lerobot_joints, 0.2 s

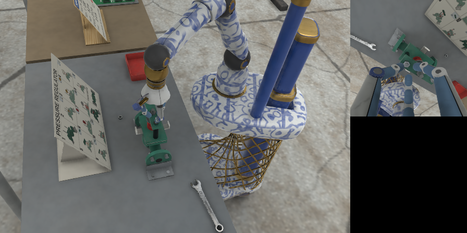R joints -41 23 20 81 -8 77 120, 338 397 246, 0 0 -100, 51 -86 0, 24, tips 0 -20 147, 17 10 147, -17 10 147. Torso joints 528. Base. Camera 221 1095 1063, 4 -65 -76, -99 -14 7
{"j1.pos": -40.6, "j2.pos": 23.2, "j3.pos": 20.1, "j4.pos": 80.9, "j5.pos": -8.1, "j6.pos": 77.4, "j7.pos": 120.1, "grip.pos": 17, "thumb_x.pos": 0.0, "thumb_y.pos": -20.0, "thumb_z.pos": 147.2, "index_x.pos": 17.5, "index_y.pos": 9.8, "index_z.pos": 146.9, "middle_x.pos": -17.1, "middle_y.pos": 9.6, "middle_z.pos": 147.1, "t1.pos": 527.7, "forward.pos": 0.0, "left.pos": 0.0, "turn_left.pos": 0.0}

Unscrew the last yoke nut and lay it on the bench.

{"j1.pos": -41.6, "j2.pos": 23.3, "j3.pos": 19.1, "j4.pos": 83.4, "j5.pos": -7.6, "j6.pos": 74.2, "j7.pos": 126.4, "grip.pos": 17, "thumb_x.pos": 0.0, "thumb_y.pos": -20.0, "thumb_z.pos": 147.2, "index_x.pos": 17.3, "index_y.pos": 10.5, "index_z.pos": 147.1, "middle_x.pos": -17.2, "middle_y.pos": 9.6, "middle_z.pos": 147.1, "t1.pos": 527.7, "forward.pos": 0.1, "left.pos": 0.0, "turn_left.pos": 0.0}
